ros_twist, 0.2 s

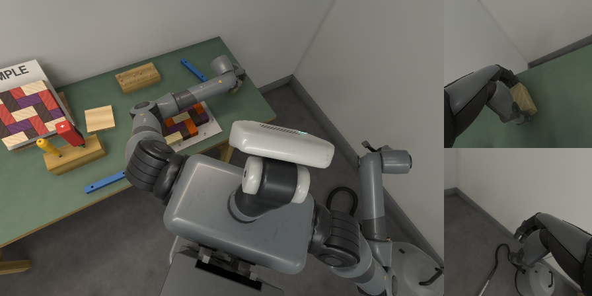R 460 -480 121, 3 -2 -100, 79 -61 3, 33, tips 17 22 123, 26 72 124, 6 71 125, -13 40 67. L 685 141 34, 4 -2 -100, -94 35 -5, 69, tips 16 -4 124, 27 -89 125, 6 -89 125, -13 -40 67. Base. Camera -48 62 905, 41 4 -91, 31 -95 10

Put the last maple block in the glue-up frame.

right_twist: {linear: {x: 0.000, y: 0.000, z: 0.000}, angular: {x: 0.00, y: 0.00, z: 0.00}}
right_gripper: {position: 0.033}
right_thumb: {thumb_x: 0.000, thumb_y: 0.000, thumb_z: 0.000}
right_index: {index_x: 0.000, index_y: 0.000, index_z: 0.000}
right_middle: {middle_x: 0.000, middle_y: 0.000, middle_z: 0.000}
right_ring: {ring_x: 0.000, ring_y: 0.000, ring_z: 0.000}
left_twist: {linear: {x: 0.001, y: -0.002, z: 0.000}, angular: {x: 0.00, y: 0.00, z: 0.00}}
left_gripper: {position: 0.055}
left_thumb: {thumb_x: 0.004, thumb_y: -0.025, thumb_z: 0.002}
left_index: {index_x: 0.001, index_y: -0.005, index_z: -0.001}
left_middle: {middle_x: 0.000, middle_y: 0.016, middle_z: -0.002}
left_ring: {ring_x: 0.000, ring_y: 0.000, ring_z: -0.011}
cmd_vel: {linear: {x: 0.000, y: 0.000}, angular: {z: 0.00}}
